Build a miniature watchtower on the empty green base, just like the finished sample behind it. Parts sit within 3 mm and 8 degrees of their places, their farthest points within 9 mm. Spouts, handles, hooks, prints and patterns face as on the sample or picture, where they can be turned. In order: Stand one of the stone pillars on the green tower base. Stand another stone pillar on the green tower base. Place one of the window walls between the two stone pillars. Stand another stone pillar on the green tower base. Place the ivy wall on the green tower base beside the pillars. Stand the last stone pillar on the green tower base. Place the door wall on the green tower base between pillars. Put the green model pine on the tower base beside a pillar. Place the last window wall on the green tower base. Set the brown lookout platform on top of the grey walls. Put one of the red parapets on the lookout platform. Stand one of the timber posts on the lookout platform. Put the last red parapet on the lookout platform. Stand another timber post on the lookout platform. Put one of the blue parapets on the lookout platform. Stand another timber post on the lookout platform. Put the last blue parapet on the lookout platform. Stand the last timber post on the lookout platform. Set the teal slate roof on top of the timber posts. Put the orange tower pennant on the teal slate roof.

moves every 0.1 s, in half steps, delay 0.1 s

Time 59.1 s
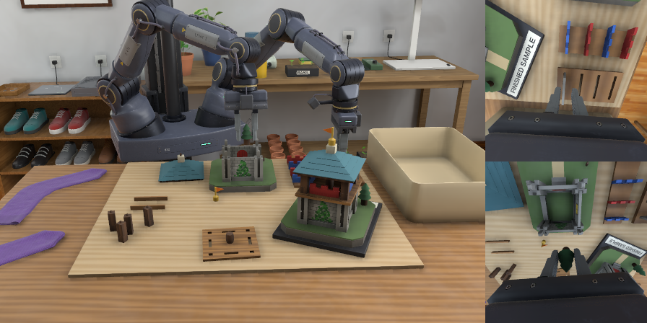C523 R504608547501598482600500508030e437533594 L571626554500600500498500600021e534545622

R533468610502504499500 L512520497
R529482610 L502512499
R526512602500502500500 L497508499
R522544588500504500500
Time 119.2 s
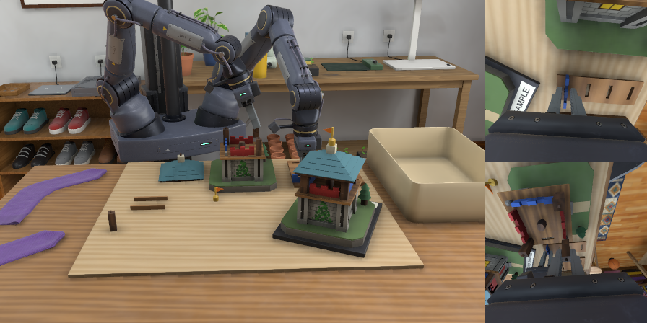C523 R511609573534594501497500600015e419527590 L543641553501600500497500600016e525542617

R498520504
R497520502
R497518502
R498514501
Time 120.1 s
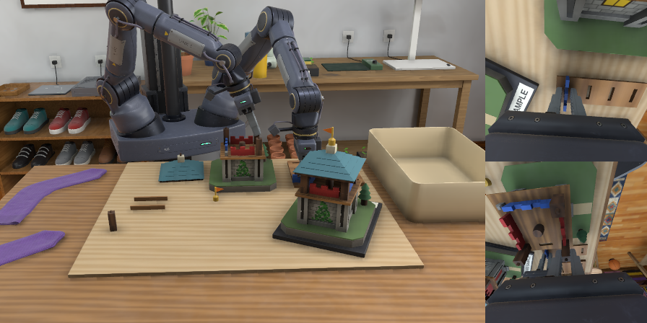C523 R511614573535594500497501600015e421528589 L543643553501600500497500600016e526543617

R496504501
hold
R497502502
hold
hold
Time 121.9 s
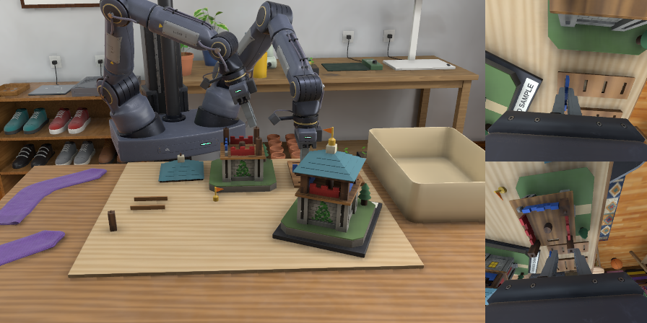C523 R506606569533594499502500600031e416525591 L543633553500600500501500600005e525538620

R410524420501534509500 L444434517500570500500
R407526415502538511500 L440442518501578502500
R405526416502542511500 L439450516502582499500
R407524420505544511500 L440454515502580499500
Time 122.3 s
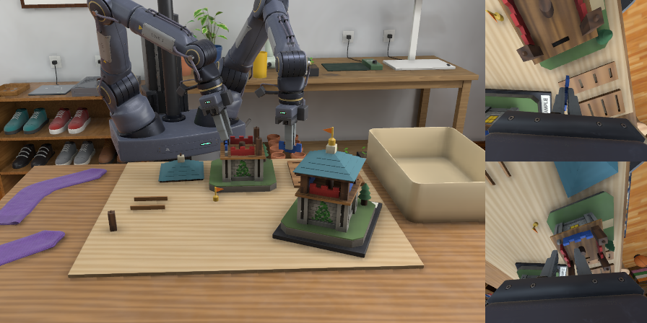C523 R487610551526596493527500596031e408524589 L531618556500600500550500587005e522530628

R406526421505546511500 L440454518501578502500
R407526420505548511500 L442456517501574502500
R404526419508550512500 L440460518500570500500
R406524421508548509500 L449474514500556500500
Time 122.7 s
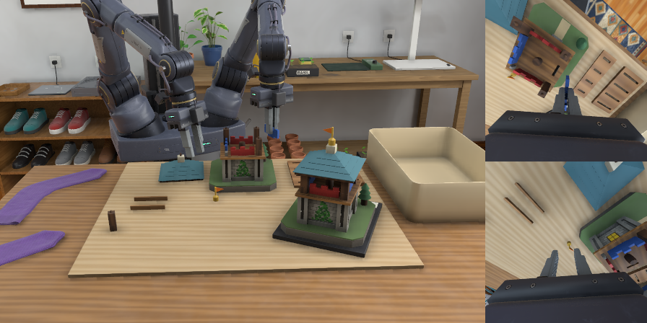C523 R467615533515598490558500581031e405526586 L519607559500600500590500544005e521526634

R407524422508548509500 L466498510500540500500e505500504
R408524421508546509500 L483524506500528500500
R407526420509544506500 L493548504501524502500
R409524423508538505500 L497550502501518502500
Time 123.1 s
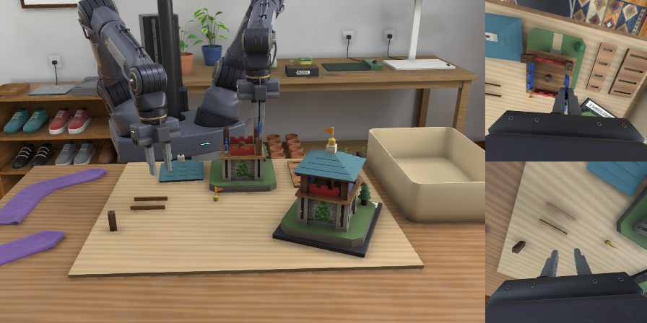C523 R447620515505600493583500555031e404531579 L511606561501600500599499512005e521525636

R414522427508534505500 L498540501500508500500
R421524434507528503500 L501526502
R437524448504520502500 L499516503
R454524463501514502500 L499510503
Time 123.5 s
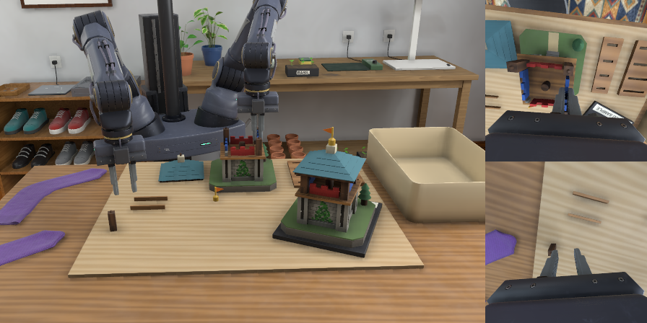C523 R428625499501600499595500532031e402542570 L511615561500600500600500504005e522527633

R477522479500508500500
R490518492500506500500
R497512499 L499502503
R499508503
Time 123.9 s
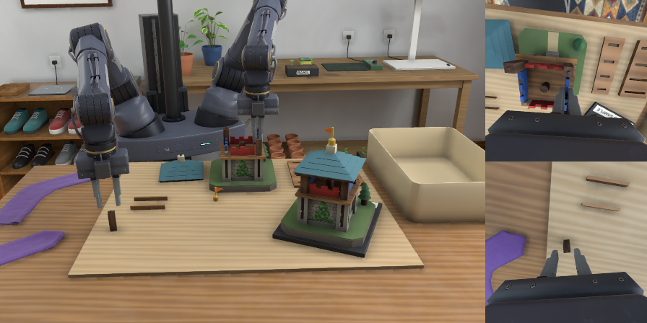C523 R421630493500600500597500524031e401548565 L511616561500600500600500504005e522528633

R499506503
hold
hold
L501502502
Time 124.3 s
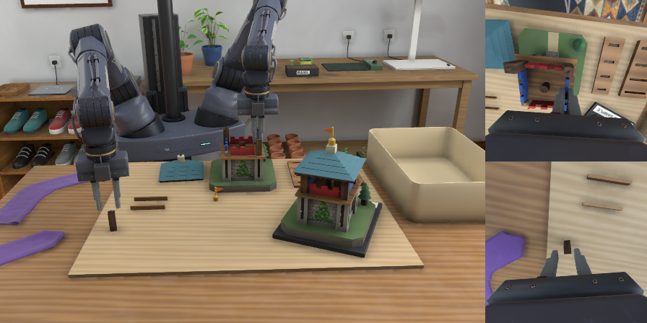C523 R421631493500600500597500524031e401548565 L511616561500600500600500504005e522528633

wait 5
R502500503
hold
hold
R501502502
hold
L502502503
R501508502 L501510504
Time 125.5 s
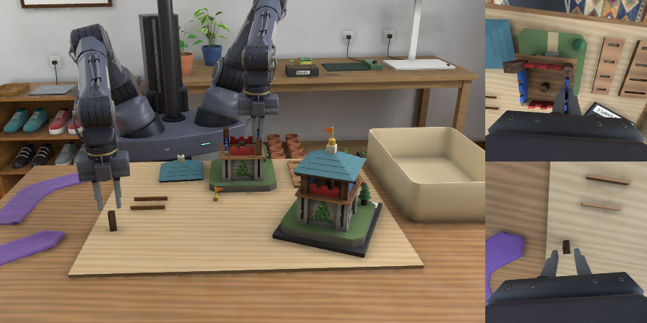C523 R422631493500600500597500524031e401548565 L511616561500600500600500504005e522528633

R503518501 L499518506499502498500
R501530502 L499520506
R499534503 L499518503
R499528503 L499518503
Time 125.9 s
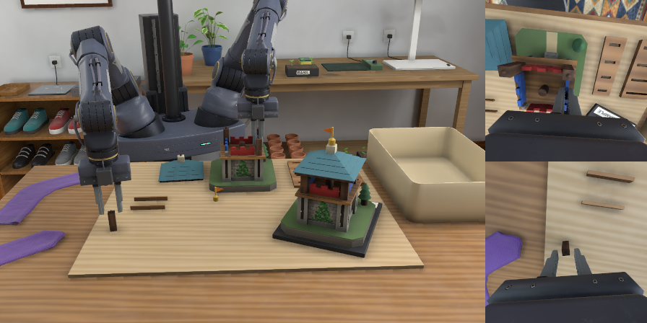C523 R422635493500600500597500524031e401550564 L511619562501600500600499503005e523528632

R499518503 L501522504
R499512503 L501522504
R501508502 L501526504
hold
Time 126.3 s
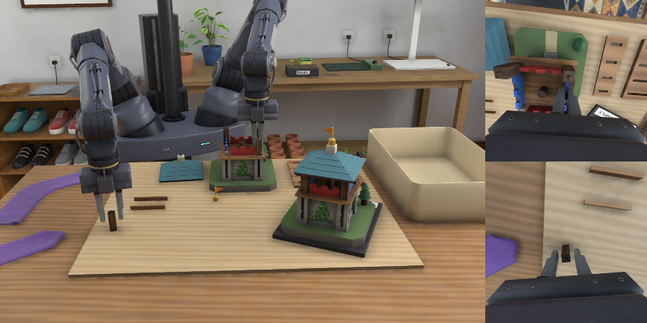C523 R422639493500600500597500524031e402551563 L511620562501600499600499503005e523528631

R500502500 L501524504
L501514504
L499504506
L499502506
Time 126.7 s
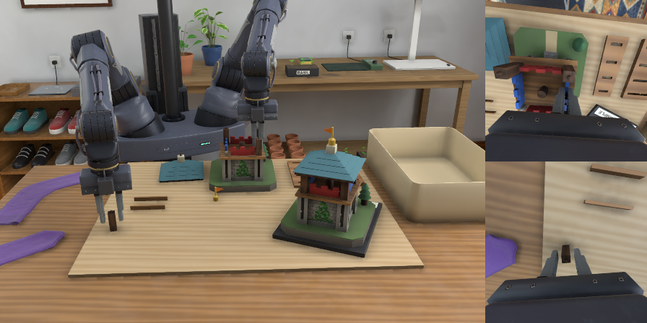C523 R422640493500600500597500524031e402552563 L511620562501600499600499503005e523528632

hold
hold
hold
R499500503500500500469 L501502504501500502535
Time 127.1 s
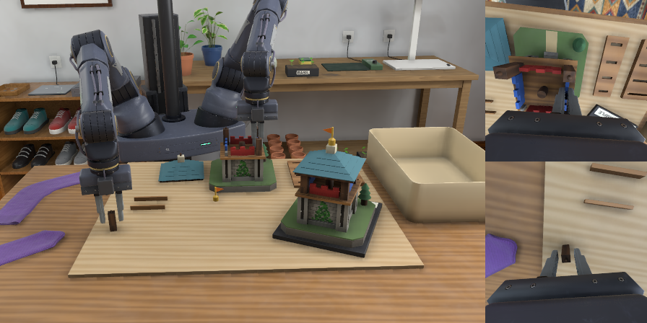C523 R422640493500600500597500524031e402551563 L511620562501600499600499503005e523528632

hold
hold
R501502502
hold
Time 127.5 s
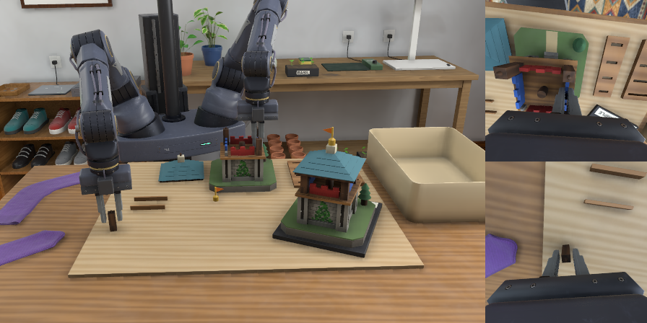C523 R422639493500600500597500524019e402551563 L511620562500600499600500503005e523528632

hold
hold
hold
R499500503 L498498501
R499490503 L498484501
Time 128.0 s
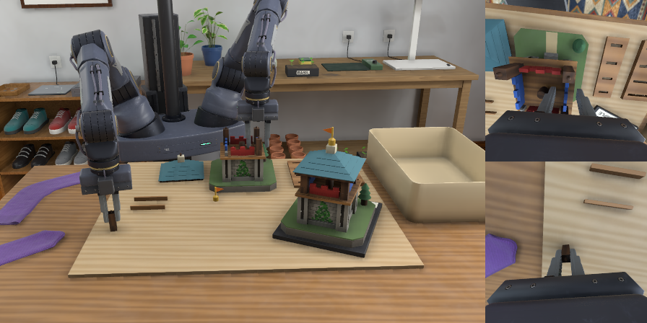C523 R422639493500600500597500524015e402552563 L511620562500600500600500503040e523528632

R499478503 L504468502
R501462502 L520464509
R503450505 L542468513
R517448515 L575478520
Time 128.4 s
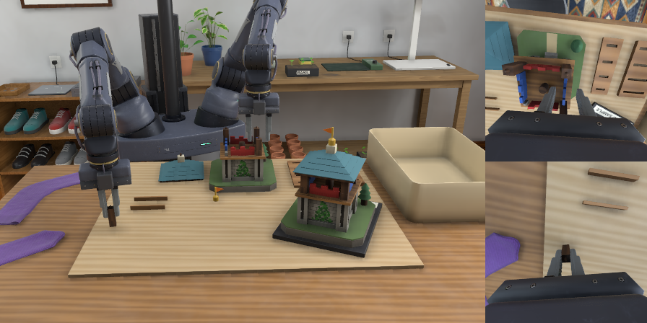C523 R422635493500600500597500524015e401550564 L512614562500600500600500503040e523527634

R534454530501502502500 L603488526
R556460549501504502500 L612496530
R576462565500506500500 L611502528
R584466574500506500500 L593510525
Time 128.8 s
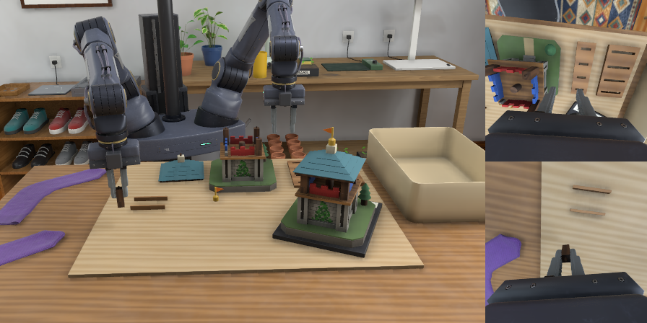C523 R429624499500600500597500523015e404542569 L532611567500600500600500503040e528526641

R585468576502508499500 L570518519
R584468574502508499500 L541524512
R586466573500508500500 L519524507
R586466573500508500500 L505518504
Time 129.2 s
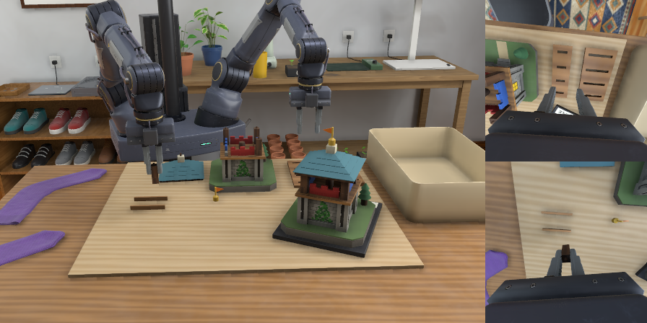C523 R448617515500600500599500517015e410533578 L548614571500600500600500503040e533528643

R584466574500508500500 L499510503
R584466574502508499500 L498506501
R588466576502508499500
R586468573500508500500
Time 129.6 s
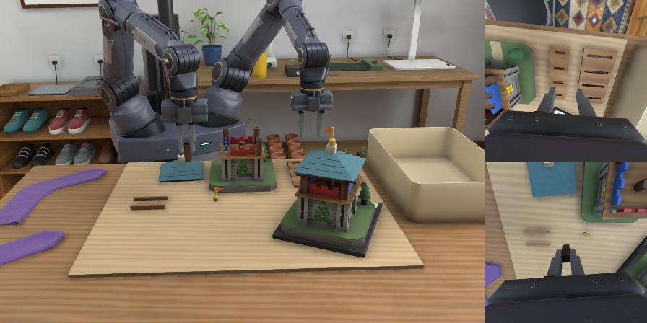C523 R467609531500600500599500511015e417528587 L549617571500600500600500503040e534529642

R577472567500506500500
R563480557
R547490543499502498500
R531502530
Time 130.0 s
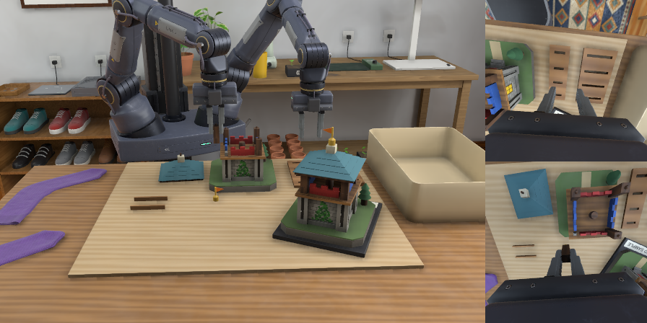C523 R484603545499600500600501507015e425527593 L549617571500600500600500503040e534529642

R515510516502502499500
R504512507
R499510503
R498508501
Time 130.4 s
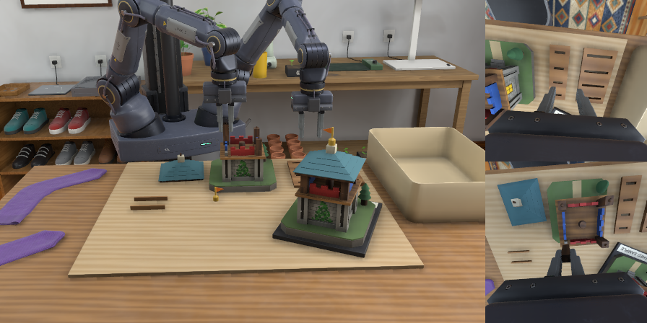C523 R489604549500600501600500505015e428528594 L549617571500600500600500503040e534529642

hold
hold
R497502502
hold
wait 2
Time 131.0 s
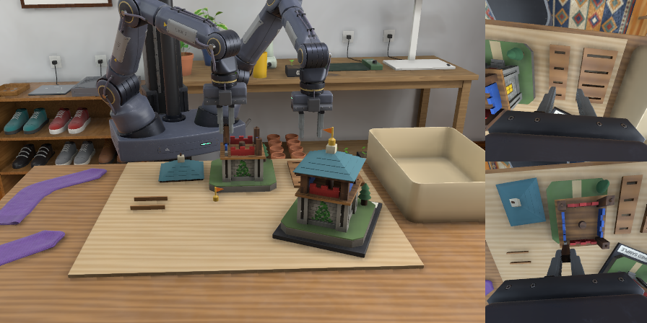C523 R489605549500600501600500505015e428528594 L549617571500600500600500503040e534529642

hold
hold
R496502501 L496500501
hold
R496502501
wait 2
R495510503497502499500
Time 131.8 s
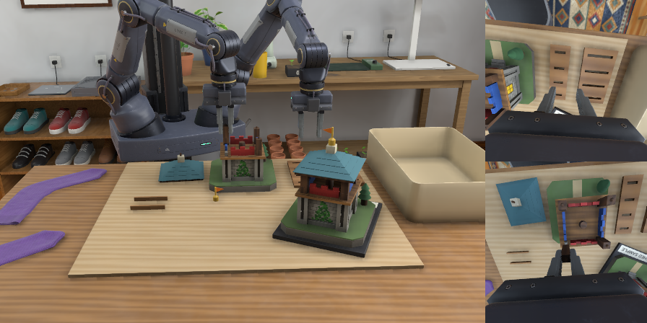C523 R489605549500600501600500505015e428528594 L549617571500600500600500503040e534529642

R495522503497504499500
R497528502
R497532502500502500500
R498526501
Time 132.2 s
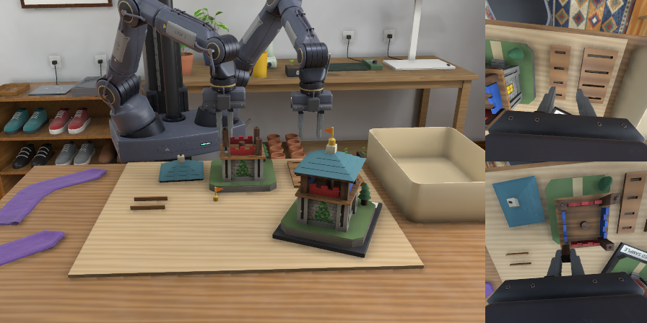C523 R488608549500600500600500504015e428528594 L549616571500600500600500503040e534529642

R497518502
R496518505
R494520506
R494518506
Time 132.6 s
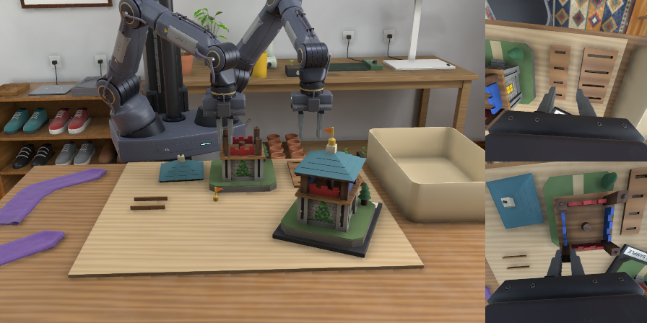C523 R488613549500600499600500503015e429528594 L549617571500600500600500503040e534529642

R496516505
R496516505
R496516505
hold
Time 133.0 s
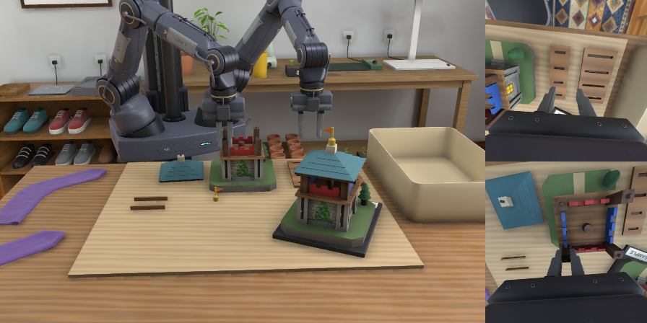C523 R488615550500600499600500503015e429528594 L549616571500600500600500503040e534529642

hold
R497516507
R497516509
hold
R495516510
hold
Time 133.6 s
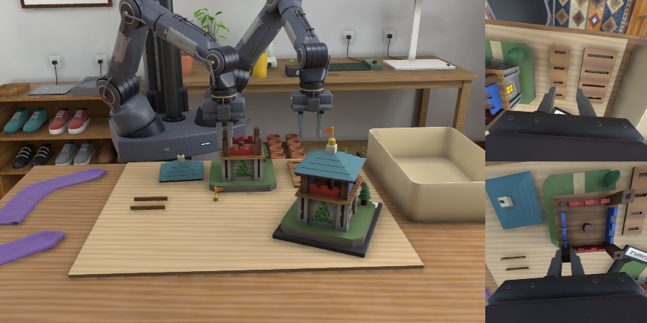C523 R488615550500600498600500503015e429528594 L549617571500600500600500503040e534529642

R497514509
R497508507
R496504505
R496502505
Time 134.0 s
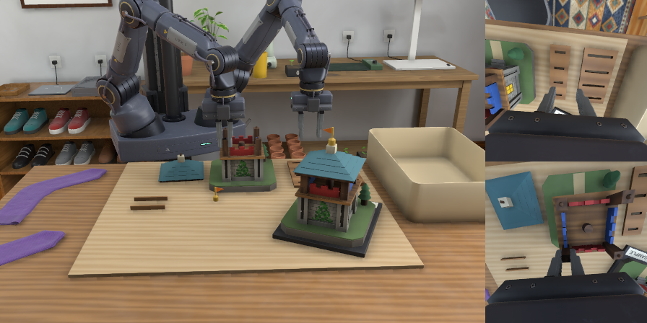C523 R488615550500600498600500503015e429528594 L549617571500600500600500503040e534529642

R497502502
hold
hold
R497502502500500500520
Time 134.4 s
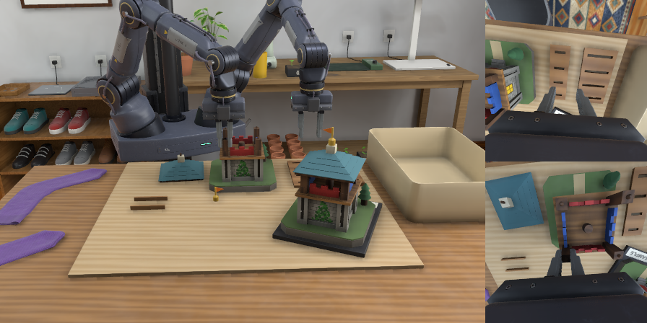C523 R488615550500600499600500503015e429529594 L549616571500600500600500503040e534529642

hold
hold
hold
hold
hold
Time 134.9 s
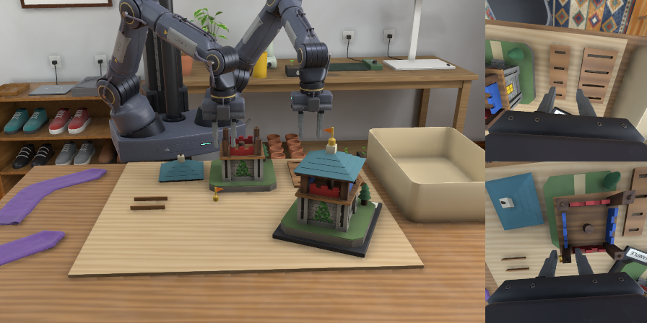C523 R488615550500600499600500503035e429528594 L549616571500600500600500503040e534529642

R498496501
R498476501
R495456503
R486456511
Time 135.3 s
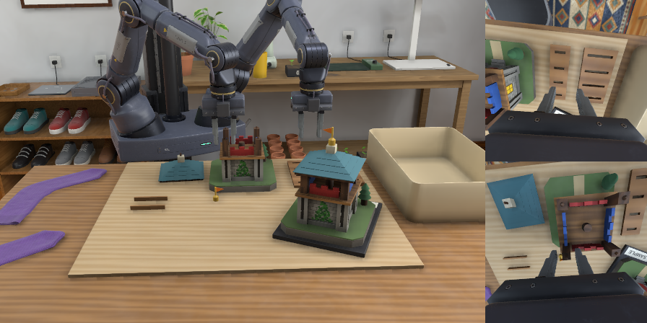C523 R488611550500600499600500503035e428528594 L549617571500600500600500503040e534529642

R472472523500498500500
R445498540
R423520555500496500500
R411536565500494500500
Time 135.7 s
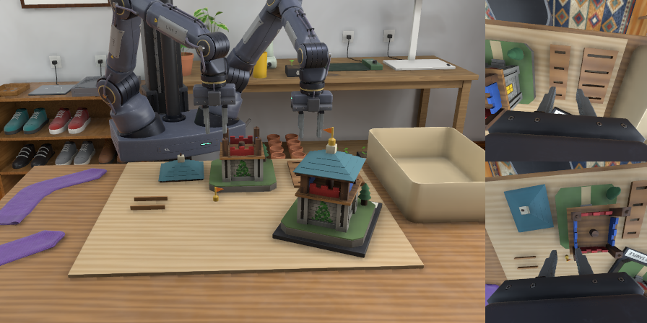C523 R480607556500600499600500504035e421523598 L549617571500600500600500503040e534529642

R414544566501494502500
R415552567503496501500
R421552561502496499500
R435550547500496500500
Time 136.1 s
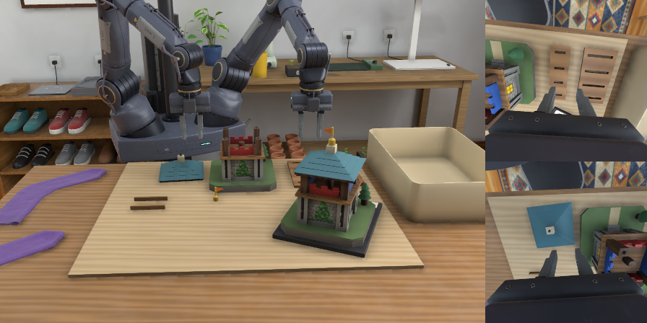C523 R461617570500600500600500508035e408516605 L549616571500600500600500503040e534529642

R454548535
R473538520
R488528510
R494518506
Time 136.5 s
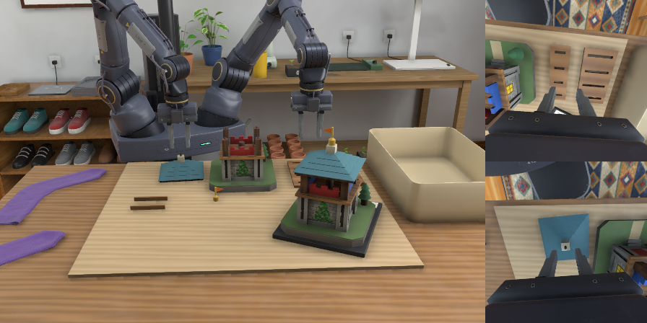C523 R453626576500600500600500510035e403515606 L549617571500600500600500503040e534529642

R497512502
hold
R498504501
hold
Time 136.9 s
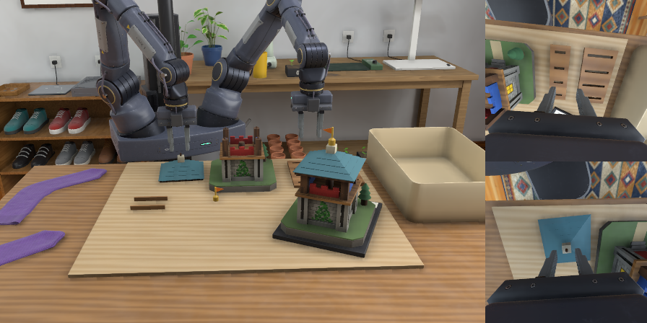C523 R453628577500600500600500510035e405515605 L549617571500600500600500503040e534529642

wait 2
R501516502500498500500
R501530502
R501534502
R498530501
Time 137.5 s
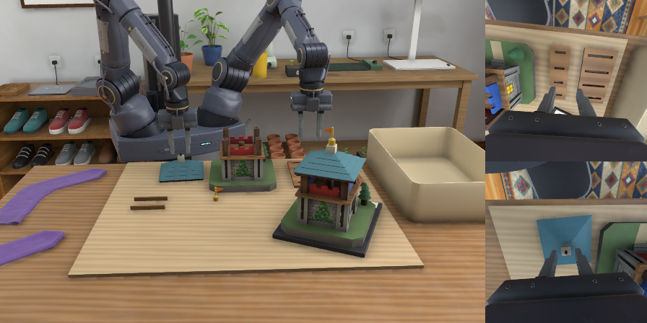C523 R453631577500600500599500510035e407516604 L549616571500600500600500503040e534529642

R498522501
R498512501
R498506501
hold
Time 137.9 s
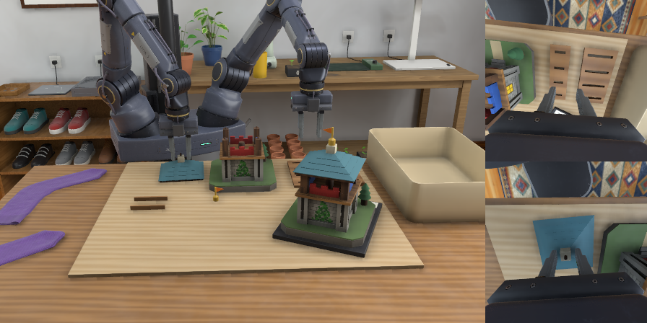C523 R453635577500600500599500510035e410517602 L549617571500600500600500503040e534529642

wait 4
R500502500
hold
hold
hold
R499500503500500500465
hold
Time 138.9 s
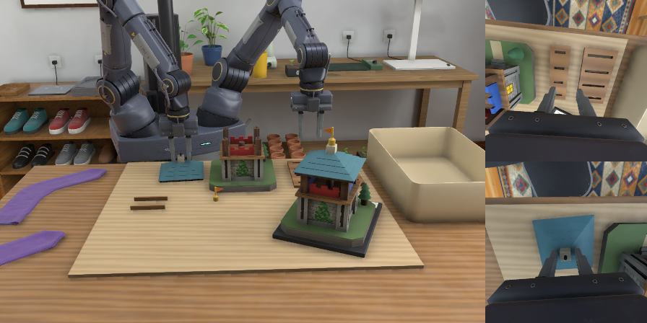C523 R453635577500600500599500510035e410518602 L549617571500600500600500503040e534529642

R498502501
hold
hold
hold
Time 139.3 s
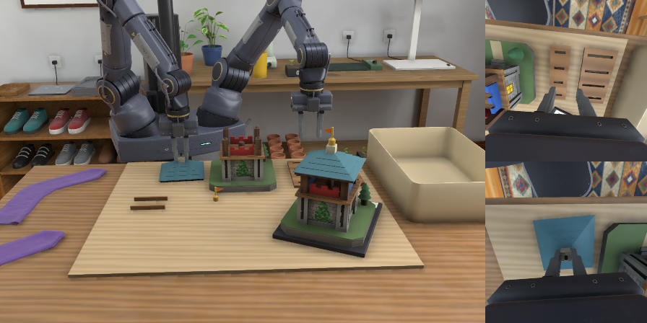C523 R453635577500600500599500510020e410517602 L549617571500600500600500503040e534529642

R498498501
R498490501
R498472501
R498452501
R501426502
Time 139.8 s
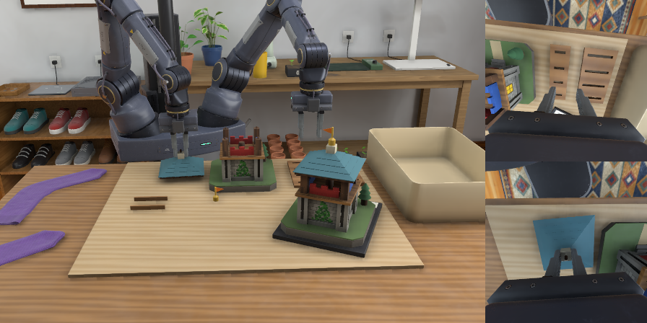C523 R453631577500600500599500510020e408517603 L549617571500600500600500503040e534529642

R504400499
R512384497500502500500
R522380493500504500500
R539392487500504500500
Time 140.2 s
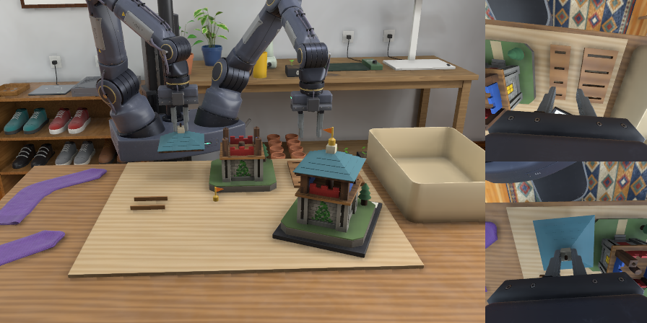C523 R455609576500600500600500509020e397513610 L549616571500600500600500503040e534529642

R562402479500504500500
R582428473500504500500
R598458467500504500500
R609482465499504498500
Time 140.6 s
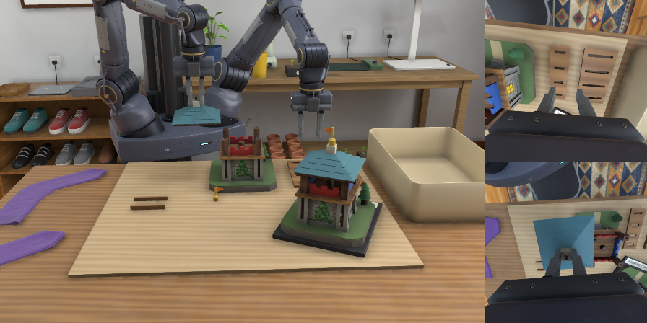C523 R470590571499600501600501506020e403513610 L549617571500600500600500503040e534529642

R613496465499504498500
R600504466499504498500
R581510471
R555514481
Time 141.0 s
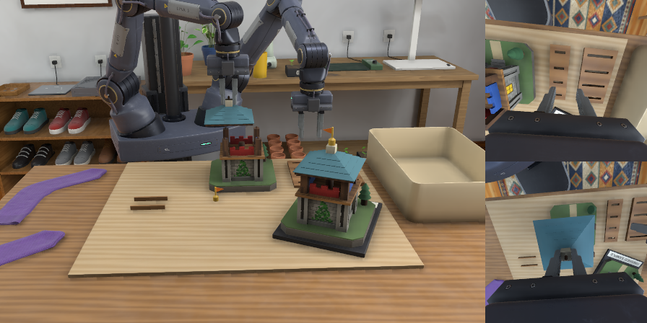C523 R493589563499600501600501503020e424521603 L549617571500600500600500503040e534529642

R531518489
R511516495
R500510500
R497506502
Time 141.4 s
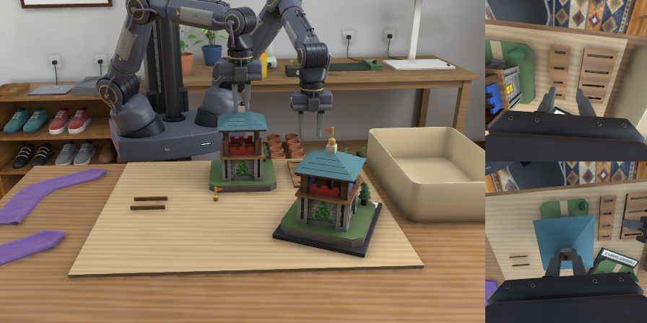C523 R500592561500600500600500503020e432526600 L549617571500600500600500503040e534529642

R498504501
R497502499
hold
hold
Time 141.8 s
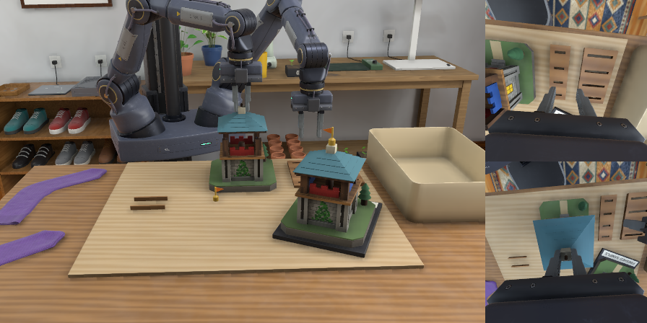C523 R500593561500600500600500503020e432526600 L549617571500600500600500503040e534529642

R497500502
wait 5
R496500501
hold
hold
R497500502
hold
R495508503500502500500
R494522506
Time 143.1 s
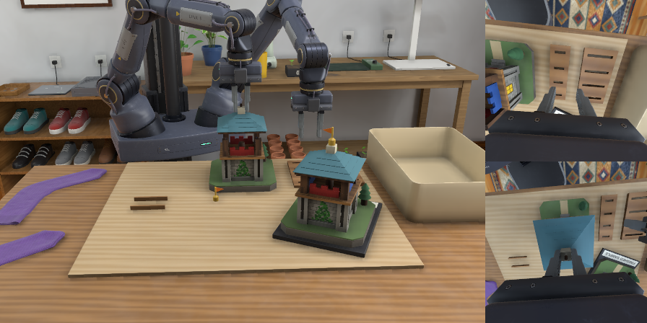C523 R499593561500600500600500503020e432526600 L549617571500600500600500503040e534529642

R494526506
R497520502
R496516501
R497512502
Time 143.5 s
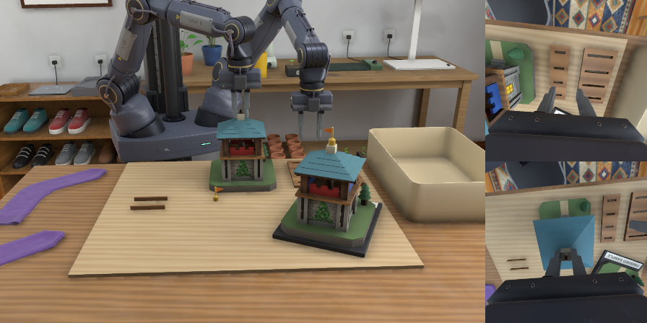C523 R499598561500600500600500503020e432526600 L549617571500600500600500503040e534529642

R497510502
hold
R497506502
R497502502
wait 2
R497502502500500500510
